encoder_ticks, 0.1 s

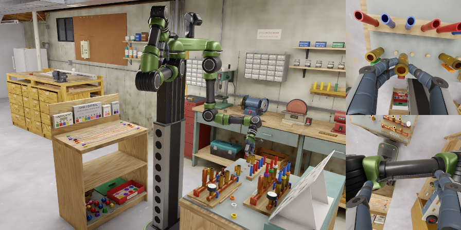R joints 69 79 130 1 110 -1, 144 -380 1643, 0 0 -100, 39 -92 0, 126, tips 0 -75 146, 12 74 147, -12 74 147. L joints 11 -4 100 40 -102 85, 434 221 978, 0 1 -100, 0 -100 -1, 16, tips 0 16 143, 12 -18 146, -12 -17 146. Torso joints 839. Base. Camera 1115 -1465 1733, -61 74 -27, 77 64 3
2830,2952,3526,2057,3305,2037,126,0,-75,146,12,74,147,-12,74,147,2176,2007,3182,2499,891,3014,16,0,16,143,12,-18,146,-12,-17,146,839,0,0,2048

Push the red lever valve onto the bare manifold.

2829,2952,3527,2057,3305,2037,126,0,-75,146,12,74,147,-12,74,147,2059,1986,3247,2499,928,3135,1,0,-8,131,12,5,136,-12,4,137,839,0,0,2048
